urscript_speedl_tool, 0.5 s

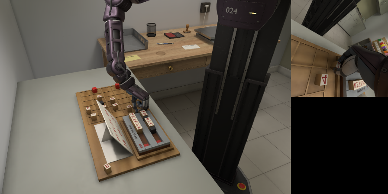R -18 554 722, -3 98 -21, 99 1 -13, 9, tips 12 24 105, 13 53 106, 5 37 62, -8 34 55, -18 32 50. Base. Camera 591, 0 56 83, 100 0 0

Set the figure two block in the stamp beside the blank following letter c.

speedl(in_tool([-0.011, 0.000, -0.052, 0.00, 0.00, 0.00]), a=5)
rq_move(255)
set_thumb([0.003, 0.024, -0.009])
set_index([0.003, -0.022, -0.009])
set_middle([0.000, 0.000, -0.009])
set_ring([0.000, -0.001, -0.008])
set_little([0.001, 0.000, -0.007])
set_base([0.000, 0.000, 0.000])
